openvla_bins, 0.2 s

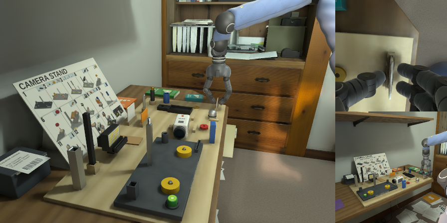R 238 -56 1173, 5 93 38, 96 6 -26, 17, tips 0 -20 177, 15 19 178, -15 19 178. Base. Camera 461, 0 -92 -39

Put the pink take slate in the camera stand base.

129 128 128 128 128 128 13 128 131 128 128 125 128 128 125 128 128 128 128
